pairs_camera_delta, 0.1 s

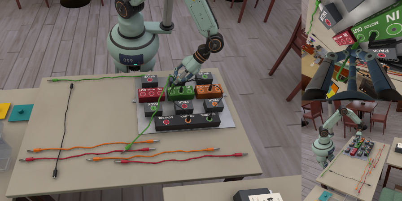R 120 -94 1076, -60 60 53, 49 80 -36, 0, tips 0 -8 147, 4 3 145, -9 8 148. Base. Camera 884, 1 -65 -76

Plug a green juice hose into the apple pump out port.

position x=-1 y=+3 z=+3 grip=+1 thumb thumb_x=+0 thumb_y=+7 thumb_z=-3 index index_x=-6 index_y=-4 index_z=-4 middle middle_x=+8 middle_y=-7 middle_z=-5 | base forward=+0 left=+0 turn_left=+0.0
